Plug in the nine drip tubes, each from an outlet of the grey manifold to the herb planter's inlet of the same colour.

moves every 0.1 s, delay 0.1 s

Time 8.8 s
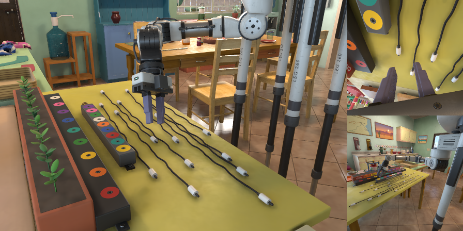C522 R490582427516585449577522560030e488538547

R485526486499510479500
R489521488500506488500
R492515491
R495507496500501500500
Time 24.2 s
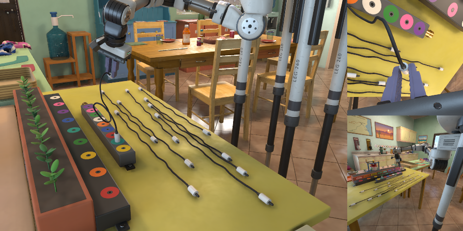C522 R448563497475593527415466540014e495495566

R515481451479518513500e500496495
R514484450478517513500e496506493
R510489450479516513500e492516489
R503495452480516513500
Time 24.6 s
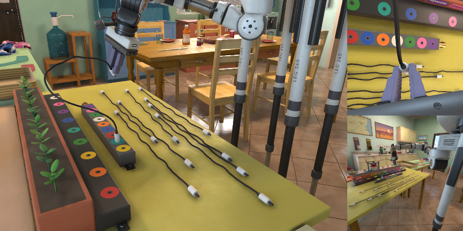C522 R454556476462592505435470570014e493497562

R491508459480516512500
R480520467480516512500
R470531478480516513500
R463539487480516513500e494532501
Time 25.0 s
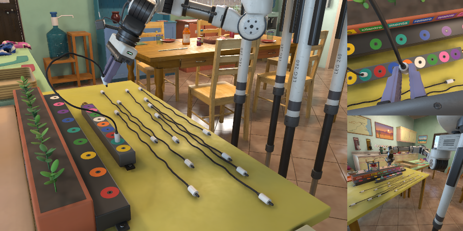C522 R447562461446584491459484590014e489507557

R459543492482514511500
R458544493486511509500
R463540494491507506500
R470533495496504504500e497522490
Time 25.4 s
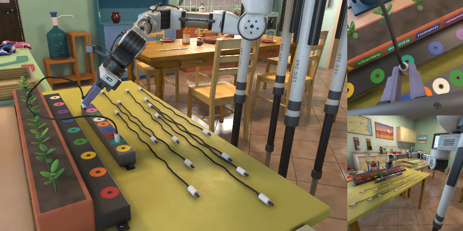C522 R431580457434574484476500597014e488522555

R479522497
R486514499
R493507501500500500500
hold
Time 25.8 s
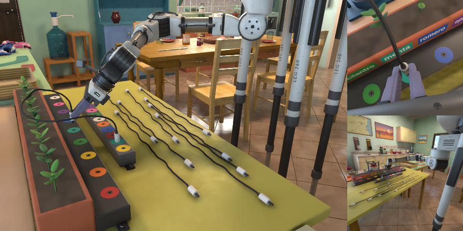C522 R425587456433572484477500597014e487526552

hold
hold
hold
R500504500
R500508499
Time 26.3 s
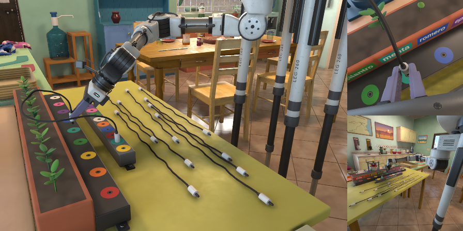C522 R425587456433572484477500597014e487527552

R500510499
R500509500
R500508500
R500508500
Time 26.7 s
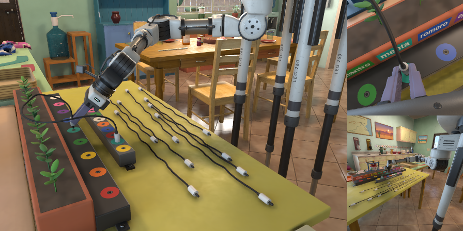C522 R425591456433572484477500597014e487529551

R500510500
R500511500e500503498
R500515500
R499519500
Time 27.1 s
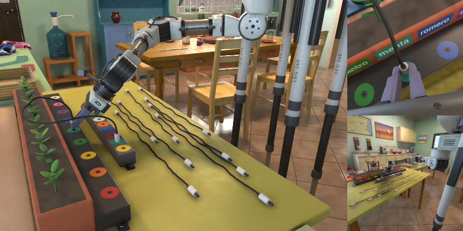C522 R425594456432571484477500597014e487530551

R499522500
R499524500
R499526500
R499523500
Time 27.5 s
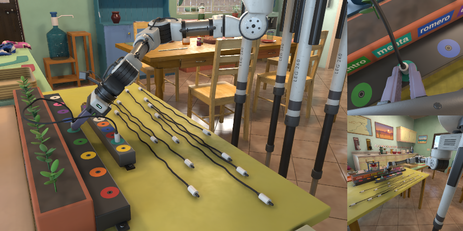C522 R425595456430570484477501597014e487532551

hold
R499520500
R499510500
R500500500e499493498
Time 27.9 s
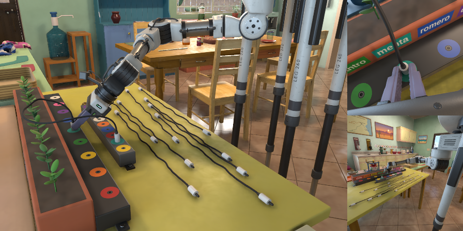C522 R425595456431570484477500597014e487532551

R500497500e499492498
hold
hold
hold
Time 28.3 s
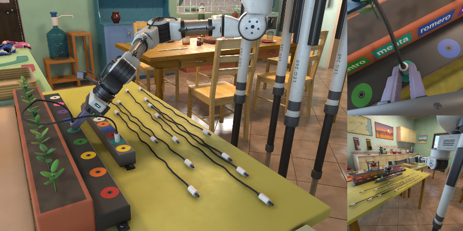C522 R425595456433572484477500597014e487531551

hold
hold
R500499500
hold
hold
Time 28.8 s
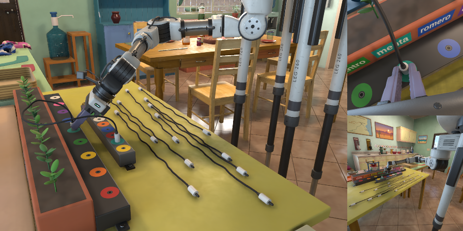C522 R425595456433573484477500597014e487531551

hold
R500499500500500500510
R500499500500500500509
hold
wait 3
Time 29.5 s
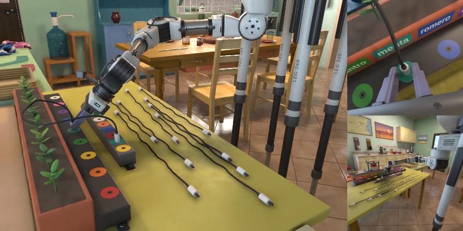C522 R425594456433573484477500597023e487530551

R502500501
R507494502
R513486503
R522476505499502497500
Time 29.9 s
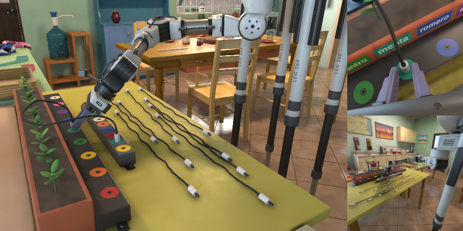C522 R427592457433573484477500597023e487529552

R529470506496505492500e501483513
R529470506492510483500e501485511
R526474505490514476500
R523479505488516473500
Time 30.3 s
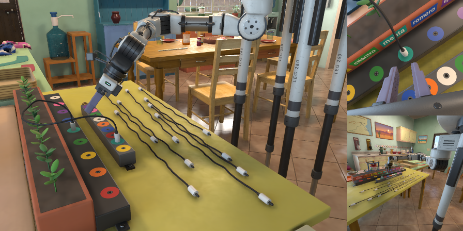C522 R439579459448584485492513599023e488524557

R524485505488517472500
R526491505488517472500e502511508
R527498505488516472500e503515511
R527504505488516472500e504520513
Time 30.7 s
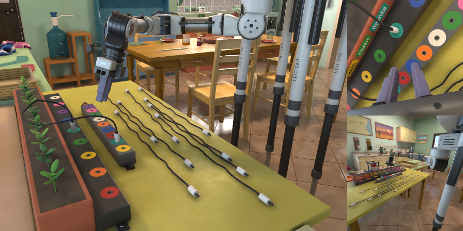C522 R450575462480595478524527593023e489528561

R528508505488517472500
R527509505488517473500
R527511504488516473500
R525513505488516472500
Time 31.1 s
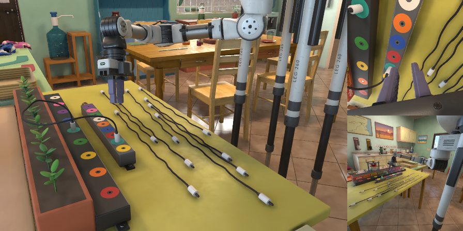C522 R461578464512592462556525579023e492541567

R525515505487517472500e517539520
R526516505487517472500
R527517505488516474500
R527519505490513478500
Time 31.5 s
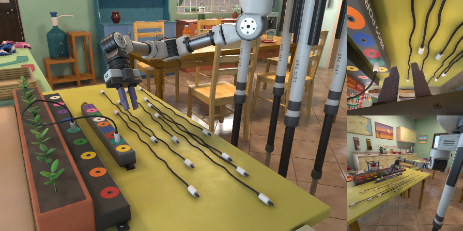C522 R472585466534573441581509558023e501559576

R526520505493509484500
R520516503497504491500
R513510502499501497500
R506505501
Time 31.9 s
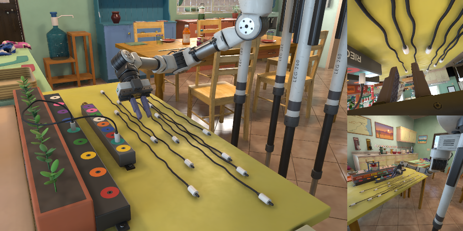C522 R481591467539563433586500550023e509570580

hold
R500500500
hold
R501501498500500500496
R504506493
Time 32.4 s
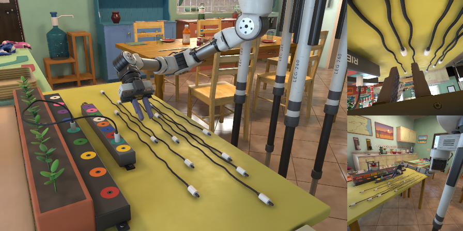C522 R481592467539564433586500550023e509571580

R507512487
R510518481e499506491
R511522479
R510521482
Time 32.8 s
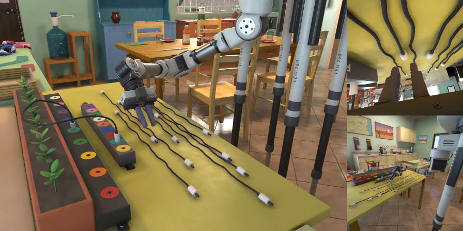C522 R485599460539563433586500551019e509573576

R507517487
R504511492500501500500
R502507496
hold
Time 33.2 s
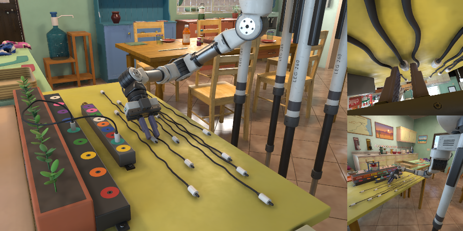C522 R488604456539563433587500550019e510576574

hold
R500500500500500500481
hold
hold
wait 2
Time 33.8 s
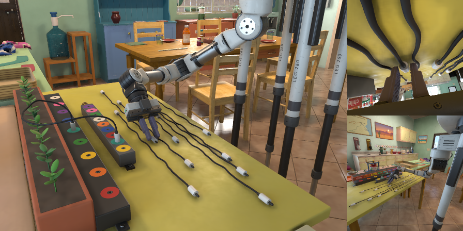C522 R488604456539563433587500550016e510576574

hold
hold
hold
R499493501
R497484501501498502500
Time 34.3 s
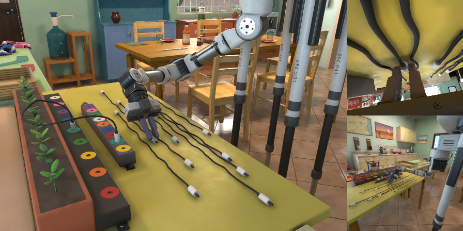C522 R488603456539563433587500550013e510576574

R493476502503493509500
R490474502506488517500e476465496
R488476503508484523500e473458494
R488480503509482526500e476458492
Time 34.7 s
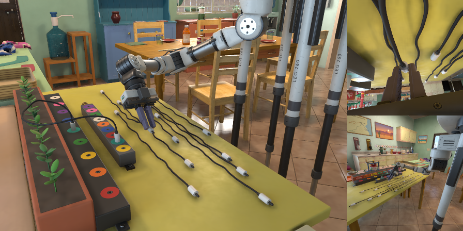C522 R484593457533576444576513563013e501563572

R487484503510482527500e480461491
R486486503510482527500e483463491
R485487503509483526500e486465492
R485488503509483526500e489468493
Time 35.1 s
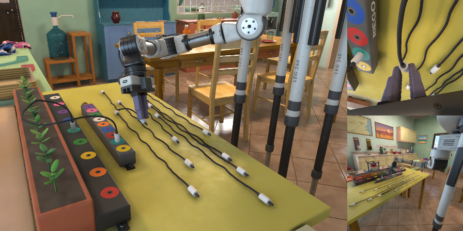C522 R478587459512592461548529583013e494547568

R484489503509482526500e491468494
R484490502510482526500
R482492502510483526500
R482494502509482526500
